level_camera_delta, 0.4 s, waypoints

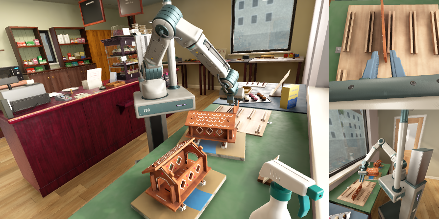R 342 334 916, 33 74 59, 87 0 -49, 20. Base. Camera 431, -3 34 94, 100 10 0

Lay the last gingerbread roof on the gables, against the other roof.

R505547506501501500500 B500500500
